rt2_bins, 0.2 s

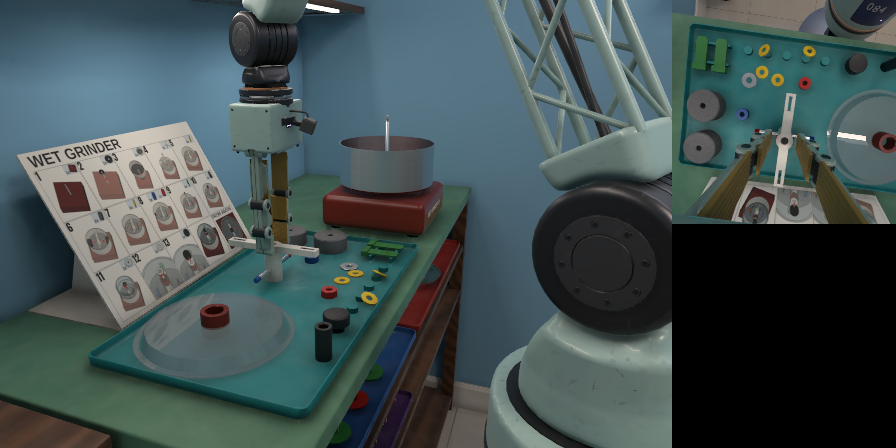R 563 -250 89, 0 0 -100, -2 100 0, 48. Base. Camera 114 549 408, 36 -88 -31, -93 -38 0

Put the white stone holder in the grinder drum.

0 128 128 117 129 128 128 185 128 128 128
